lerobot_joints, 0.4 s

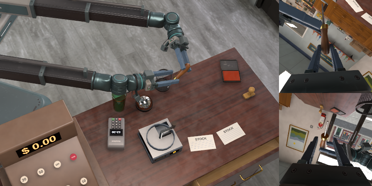R joints -10 173 170 66 -29 -83, 969 102 214, 78 59 -20, -62 74 -24, 48. L joints 12 216 237 87 -71 -49, 1009 138 251, 51 -86 -4, 64 41 -65, 27. Torso joints 588. Camera 1057 -822 1607, -12 50 -86, 95 32 5
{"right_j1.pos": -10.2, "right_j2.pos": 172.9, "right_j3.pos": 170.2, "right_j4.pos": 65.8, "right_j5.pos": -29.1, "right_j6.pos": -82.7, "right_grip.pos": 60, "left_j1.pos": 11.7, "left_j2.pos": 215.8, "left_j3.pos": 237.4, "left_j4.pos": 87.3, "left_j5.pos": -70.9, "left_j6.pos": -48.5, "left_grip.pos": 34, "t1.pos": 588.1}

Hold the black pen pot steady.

{"right_j1.pos": -15.7, "right_j2.pos": 160.1, "right_j3.pos": 157.4, "right_j4.pos": 58.8, "right_j5.pos": -23.7, "right_j6.pos": -72.2, "right_grip.pos": 56, "left_j1.pos": 14.5, "left_j2.pos": 218.4, "left_j3.pos": 236.0, "left_j4.pos": 87.8, "left_j5.pos": -74.9, "left_j6.pos": -63.2, "left_grip.pos": 0, "t1.pos": 588.0}
